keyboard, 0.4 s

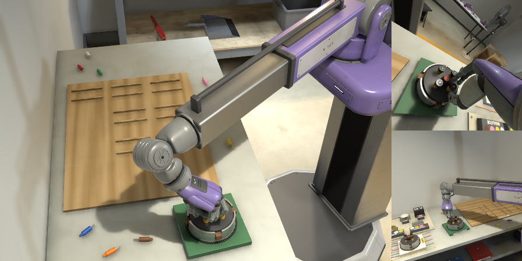R 25 898 708, 1 100 0, 100 -1 -8, 29, tips 15 26 122, 24 69 123, 6 70 122, -9 31 78, -18 32 70. Base. Camera 1847, 0 67 74, 100 0 0

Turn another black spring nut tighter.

> f4 x1 thumb 0 1 0 index -1 -2 0
